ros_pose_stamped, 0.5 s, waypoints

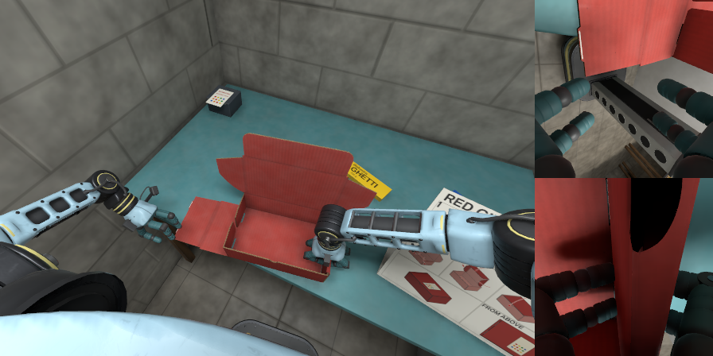R 384 -77 809, 0 -14 -99, 3 -99 14, 4, tips 19 -12 106, 19 8 107, -19 8 107, -19 -12 106. L 300 376 856, -5 -65 -76, 10 -76 64, 57, tips 19 36 119, 19 -37 119, -19 -37 119, -19 37 119. Base. Head 17 54. Camera 122 24 1512, 57 18 -81, 30 -95 0
right_pose: {position: {x: 0.3841, y: -0.0771, z: 0.8095}, orientation: {x: 0.997, y: 0.017, z: 0.001, w: 0.071}}
right_gripper: {position: 0.0036}
right_thumb: {thumb_x: 0.0186, thumb_y: -0.0122, thumb_z: 0.1064}
right_index: {index_x: 0.0186, index_y: 0.0075, index_z: 0.1069}
right_middle: {middle_x: -0.0186, middle_y: 0.0077, middle_z: 0.1071}
right_ring: {ring_x: -0.0186, ring_y: -0.0116, ring_z: 0.1063}
left_pose: {position: {x: 0.3004, y: 0.3761, z: 0.8564}, orientation: {x: 0.937, y: 0.039, z: -0.043, w: 0.343}}
left_gripper: {position: 0.0569}
left_thumb: {thumb_x: 0.0185, thumb_y: 0.0362, thumb_z: 0.1185}
left_index: {index_x: 0.0186, index_y: -0.0369, index_z: 0.1190}
left_middle: {middle_x: -0.0186, middle_y: -0.0369, middle_z: 0.1187}
left_ring: {ring_x: -0.0186, ring_y: 0.0367, ring_z: 0.1190}
base: {forward: 0.0000, left: 0.0000, turn_left: 0.000}
head: {pan: 0.304, tilt: 0.936}

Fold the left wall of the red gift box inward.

right_pose: {position: {x: 0.3839, y: -0.0765, z: 0.8063}, orientation: {x: 0.997, y: 0.018, z: -0.001, w: 0.072}}
right_gripper: {position: 0.0000}
right_thumb: {thumb_x: 0.0186, thumb_y: -0.0062, thumb_z: 0.1023}
right_index: {index_x: 0.0186, index_y: -0.0055, index_z: 0.0949}
right_middle: {middle_x: -0.0186, middle_y: -0.0053, middle_z: 0.0947}
right_ring: {ring_x: -0.0186, ring_y: 0.0014, ring_z: 0.0973}
left_pose: {position: {x: 0.3006, y: 0.3727, z: 0.8091}, orientation: {x: 0.939, y: 0.038, z: -0.045, w: 0.339}}
left_gripper: {position: 0.0563}
left_index: {index_x: 0.0186, index_y: -0.0368, index_z: 0.1190}
left_middle: {middle_x: -0.0186, middle_y: -0.0368, middle_z: 0.1191}
left_ring: {ring_x: -0.0186, ring_y: 0.0372, ring_z: 0.1196}
